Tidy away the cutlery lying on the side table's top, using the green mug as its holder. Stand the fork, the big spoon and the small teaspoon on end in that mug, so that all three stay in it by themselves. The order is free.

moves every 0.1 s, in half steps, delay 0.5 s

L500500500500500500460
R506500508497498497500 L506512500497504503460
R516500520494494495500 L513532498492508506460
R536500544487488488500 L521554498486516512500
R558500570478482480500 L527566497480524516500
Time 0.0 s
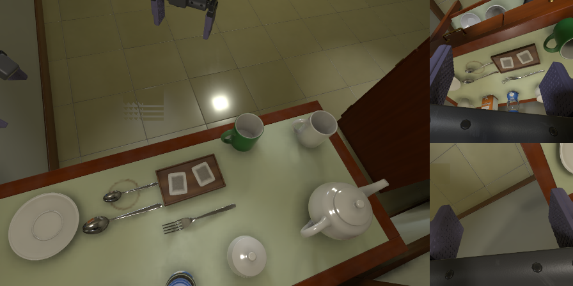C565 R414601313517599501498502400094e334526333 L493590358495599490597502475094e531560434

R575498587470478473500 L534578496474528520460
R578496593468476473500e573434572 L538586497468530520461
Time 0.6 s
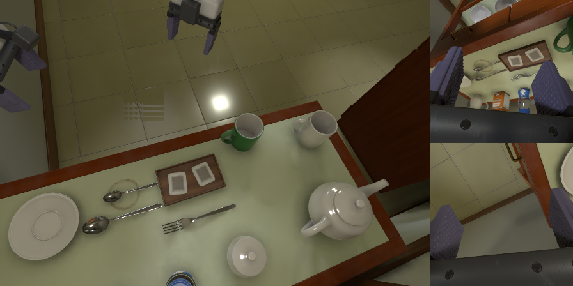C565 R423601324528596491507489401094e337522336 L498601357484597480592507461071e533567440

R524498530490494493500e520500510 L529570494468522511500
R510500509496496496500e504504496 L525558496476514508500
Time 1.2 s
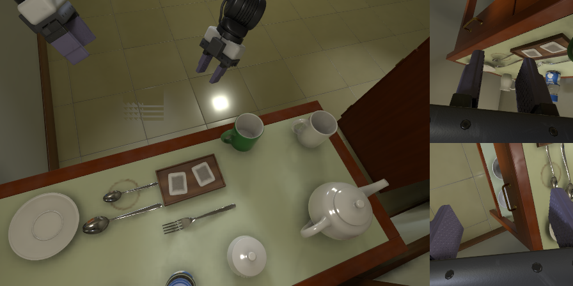C565 R443601348551582472520457412094e361506361 L510629355457579456574503433036e534581456

hold
hold
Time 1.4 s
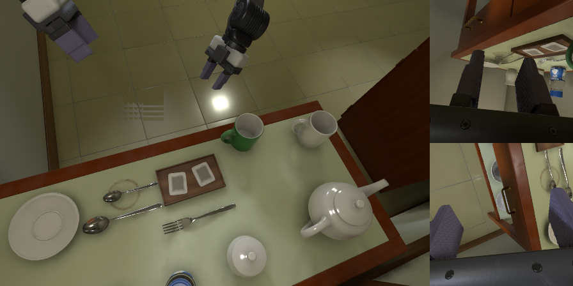C565 R443601348552581472521456413094e361506361 L512634355454576453572501430036e534582457

L500500500 B500500499
B503500492
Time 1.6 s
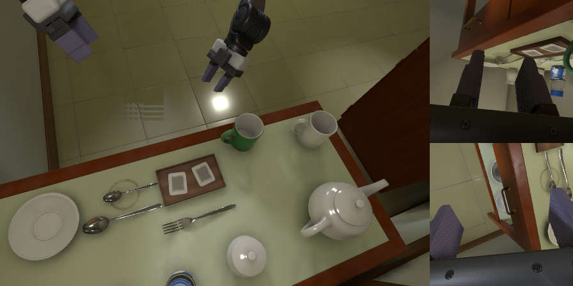C565 R443601348552581472521456412094e361506361 L512634355454576453572500430036e534582457

B508500477
B513500460
B518500446
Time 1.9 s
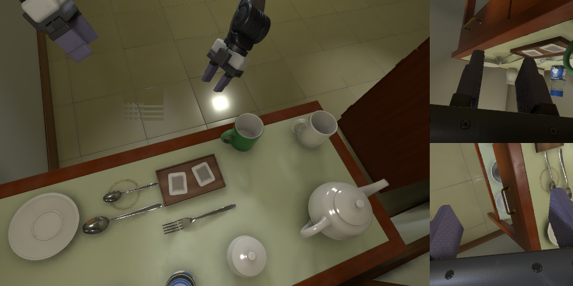C565 R443600348552581472521456412094e361506361 L512634355454576453572500430036e534582457

B521501436
B523503429
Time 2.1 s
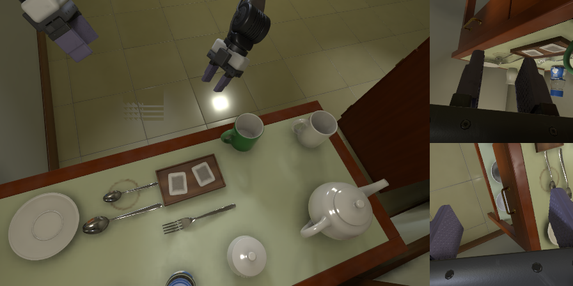C565 R443601348551581472520457412094e360506361 L512634354454576454571500430036e534582455

B524504425
B523504428
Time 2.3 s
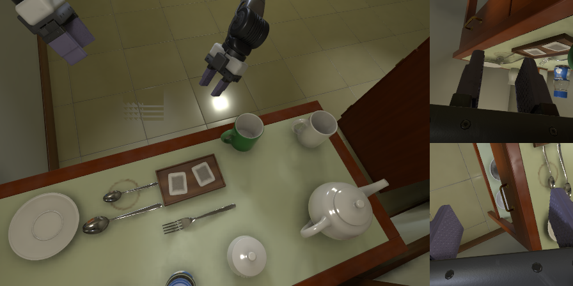C565 R440601344550581470517457412094e359506360 L509634349453576455569500427036e535582452

B520505435
B516505446
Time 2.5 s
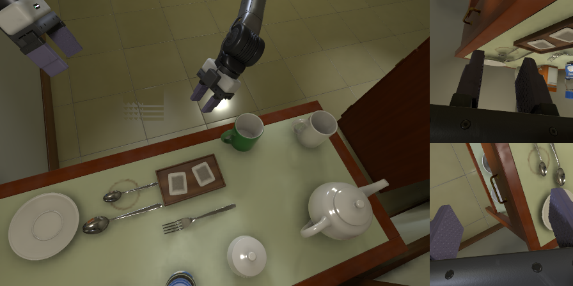C565 R432600333547581465508456410094e352506358 L500634330448576460561500421036e537582428

B511504459
B506503476
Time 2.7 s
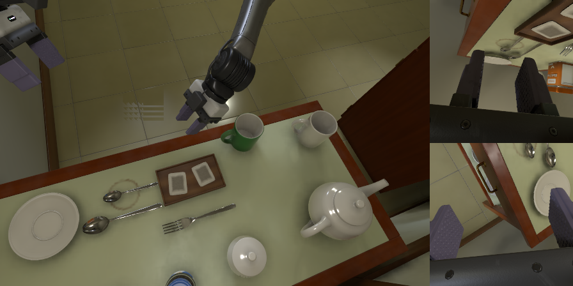C565 R425600326544581461501456410094e349506358 L493634318445576465554500416036e537582417

hold
hold
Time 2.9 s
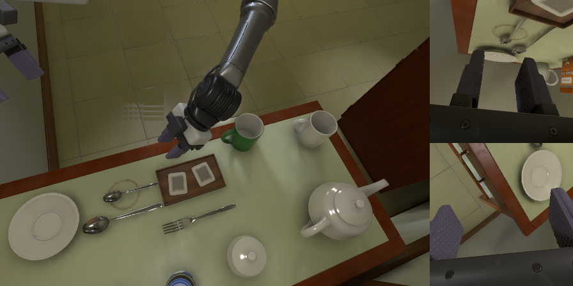C565 R413600316539581456489456411094e340506357 L480634299441576472543500410036e536582387

hold
hold
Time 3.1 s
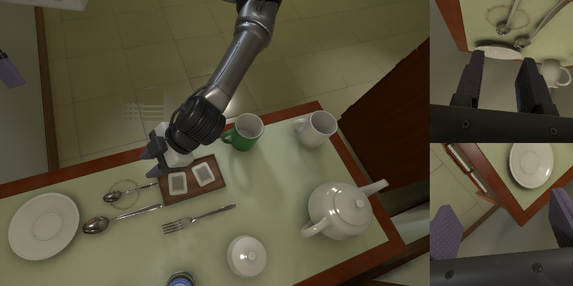C565 R409600313537581454485456411094e338506357 L475634292440576475538500408036e535582380

hold
hold
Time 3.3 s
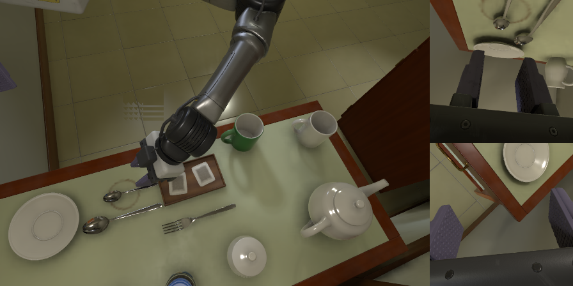C565 R406600311535581453482456412094e336506358 L471634289439576477536500407036e534582372

hold
L500518500
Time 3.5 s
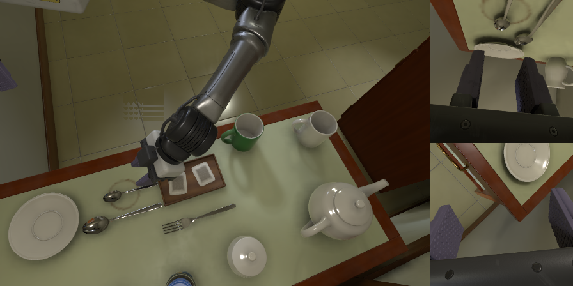C565 R406601312535581453482457412094e337506358 L472634290439576477536500407036e534582373

L500536497
L498550496
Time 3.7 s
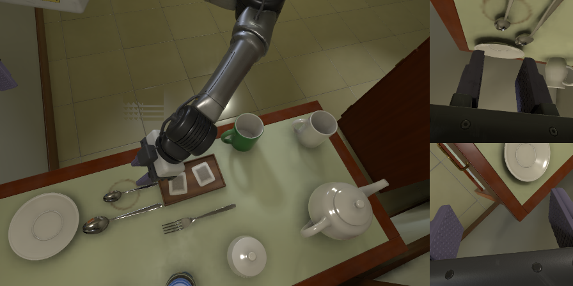C565 R406600312535581453482456412094e337506358 L472634290439576476536500407036e534582373

L498554496
L500552497
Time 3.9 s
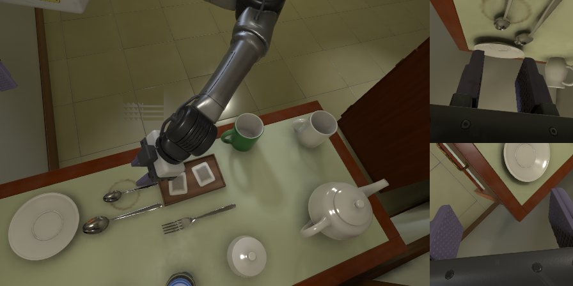C565 R406600312535581453482456412094e337506358 L472634290439576476536500407036e534582373

L500546497
L500528497
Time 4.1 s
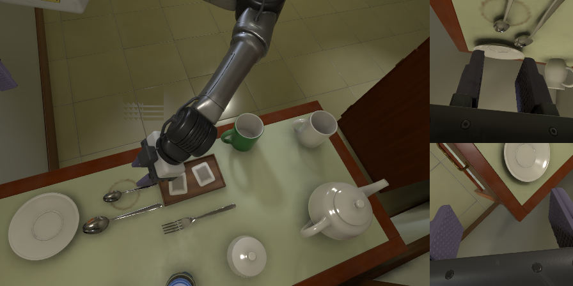C565 R406600312535581453482456412094e337506358 L472638289439576477536500407036e534583372

hold
L500500500
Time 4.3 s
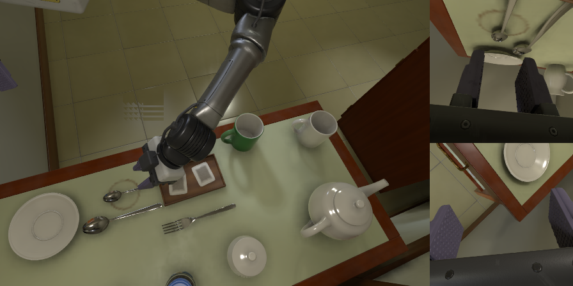C565 R406600312535581453482456412094e337506358 L471642289439576477536500407036e533584371

L500500500
L499502499
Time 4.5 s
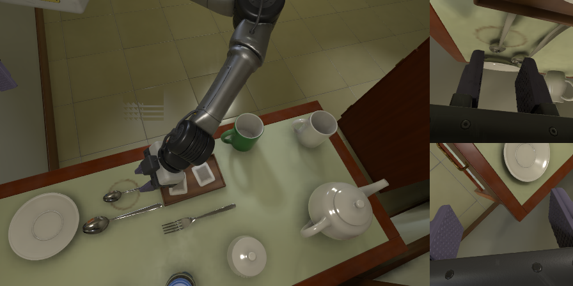C565 R406600312535581453482456412094e337506358 L471647289439576477536500407036e533585370

L490512496500502500500
L480524492
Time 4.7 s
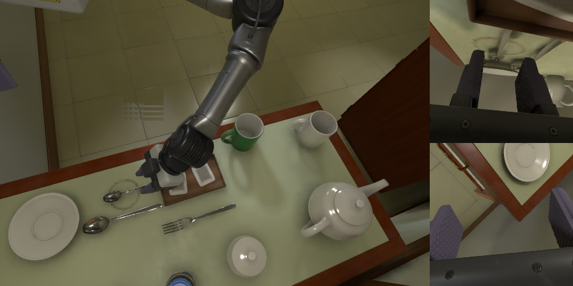C565 R406600312535581453482456412094e337506358 L471649288439576477536500407036e532586369

R500500500 L477530490
L483528492500500500464
L490520496
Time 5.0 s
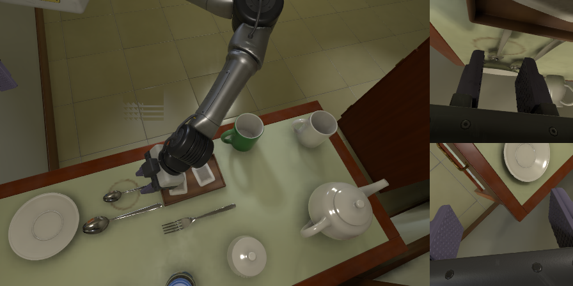C565 R406600312535581453482456412094e337506358 L471649288439576476536500407036e532586369

L496512499
hold
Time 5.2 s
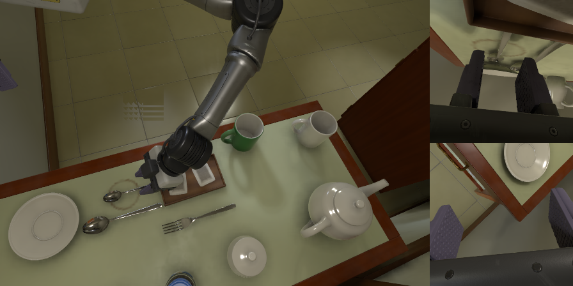C565 R406600312535581453482456412094e337506358 L470651288439576477535500406036e532587368

hold
hold
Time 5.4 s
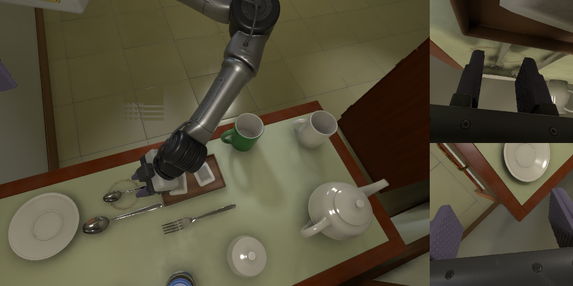C565 R406600312535581453482456412094e337506358 L467655287439576477535500406036e530588365

hold
hold
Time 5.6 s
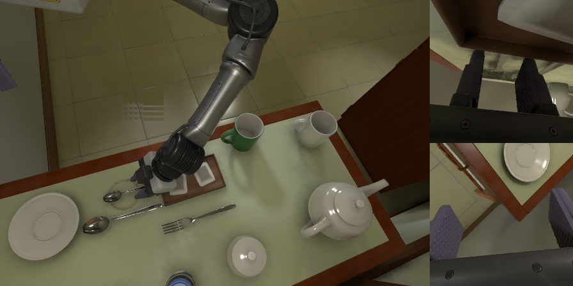C565 R407600312535581453482456412094e337506358 L467656287439576477535500406033e530589364

hold
hold
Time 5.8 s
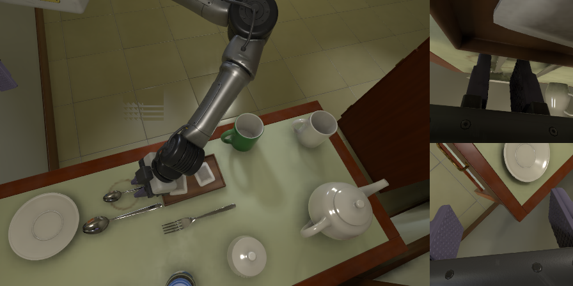C565 R407600312535581453482456412094e337506358 L467656286439576477535500406019e530589364

hold
L499488501
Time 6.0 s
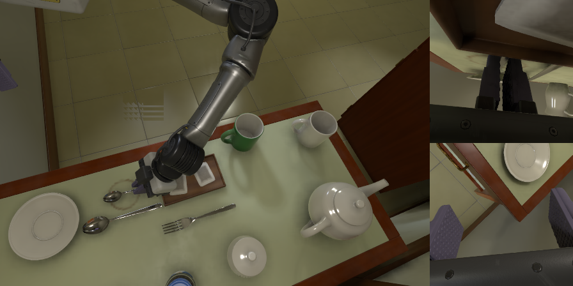C565 R407600312535581453482456412094e337506358 L467656286439576477535500406007e530589364

L501474501499500499500
L512460505490500496500
L524456509481500491500
L539452517468500482500
L548448519458502472500
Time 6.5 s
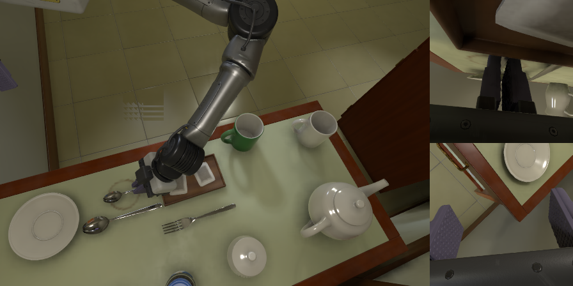C565 R407600312535581453482456412094e337506358 L467656286439576477535500406007e530589364

L556446524456502465500
L565446527459502459500
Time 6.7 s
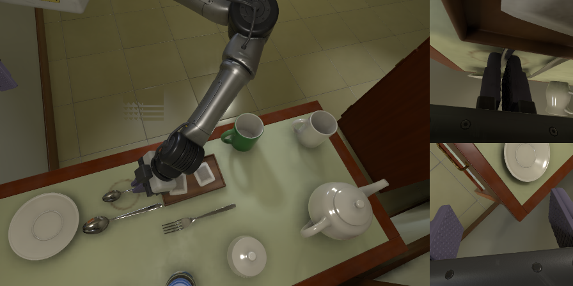C565 R406601312535581453482456412094e337506358 L467654287439576477535500406007e530588365

L572444531463500455500
L575442533469500450500
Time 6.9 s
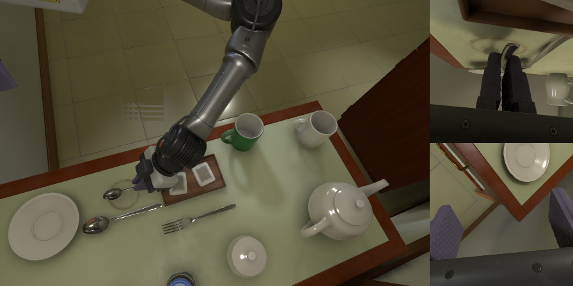C565 R406600312535581453482456412094e337506358 L469649287441576472535493407007e532586369

L578442536476500446500
L581444539482500443500e505498575
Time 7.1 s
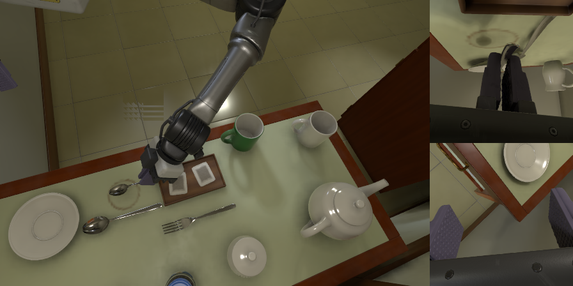C565 R406600312535581453482456412094e337506358 L474644290449576461533476409007e535584376

L582446540490500442500e500500568
L584446542497500441500e498500558
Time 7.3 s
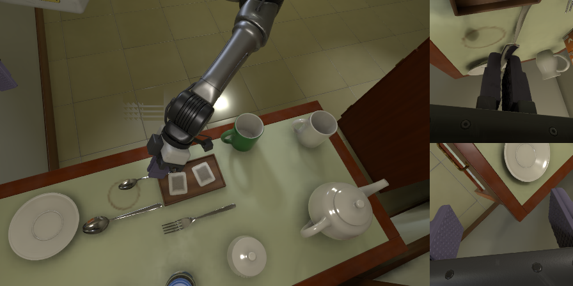C565 R406600312535581453482456412094e337506358 L481638292459576450528458414007e537583385

L583448543506500440500e499500545
L583452543511500440500
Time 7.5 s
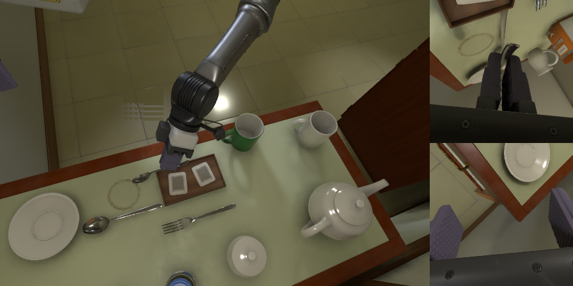C565 R406600312535581453482456412094e337506358 L488633296472576441520444419007e539581394

L581456544519500444500
L578460545526500448500
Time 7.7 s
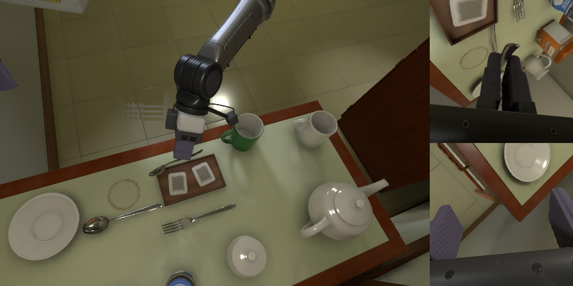C565 R406601312535581453482456412094e337506358 L497627300487575435507436424007e540581401

L574466543533500449500
L570474539538500453500
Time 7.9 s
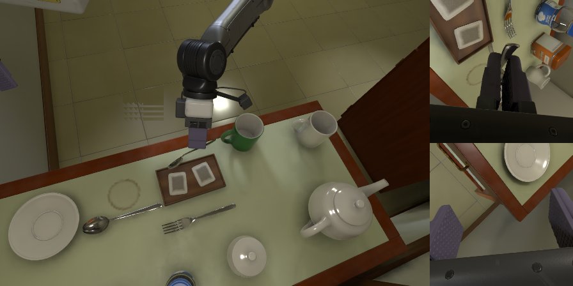C565 R406600312535581453482456412094e337506358 L507620305507575434490435425007e540581410

L563484538543498458500
L555494534547498464500
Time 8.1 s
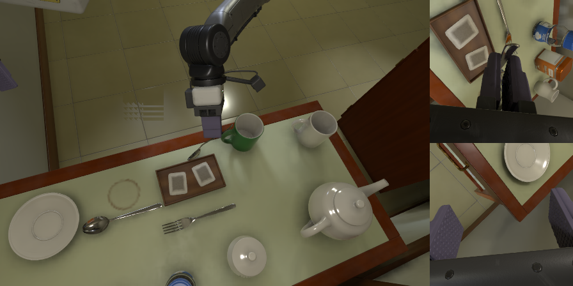C565 R406601312535581453482456412094e337506358 L516615310523575438477442422007e539581414

L544502529539500476500
L535508521526500486500e501502496
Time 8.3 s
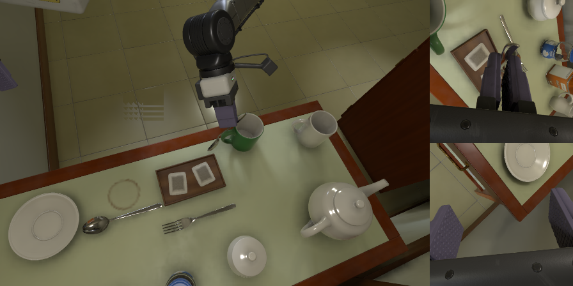C565 R406601312535581453482456412094e337506358 L522611313534575443470451418007e539580415

L519508512514500494500
hold
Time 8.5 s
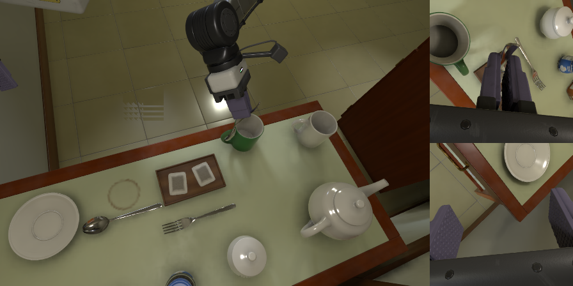C565 R406600312535581453482456412094e337506358 L529608318546574452463467413007e539579415

hold
L500502500
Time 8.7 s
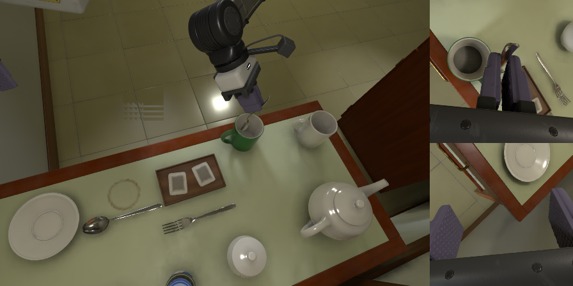C565 R406600312535581453482456412094e337506358 L536607322559574467460491409007e539577413

L500504500
L500514500
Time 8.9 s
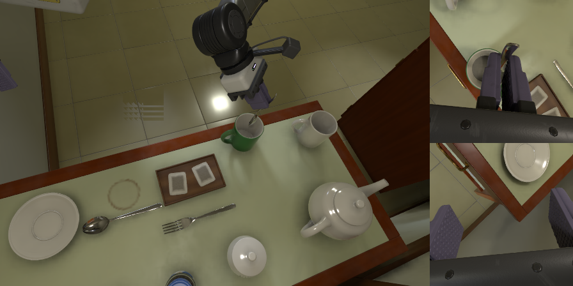C565 R407600312535581453482456412094e337506358 L540608324561574473460499408007e539578414

L500530500
L501550499
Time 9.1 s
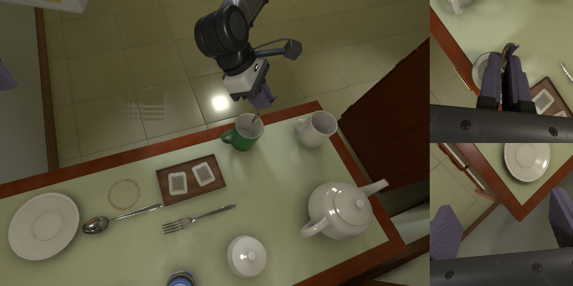C565 R406601312535581453482456412094e337506358 L540608324562574473460500408007e539578413

L503566500
L504574498
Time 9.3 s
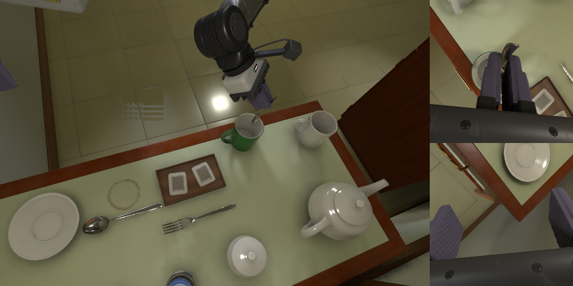C565 R406601312535581453482456412094e337506358 L540608324562574473460500408007e539578413

L506574497
L508566497
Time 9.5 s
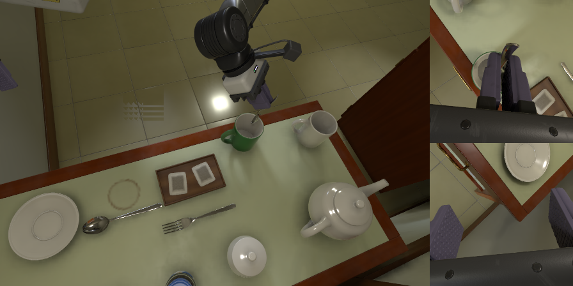C565 R407601312535581453482456412094e337506358 L540610324562574473460500408007e539578413

L507554498
L506538500
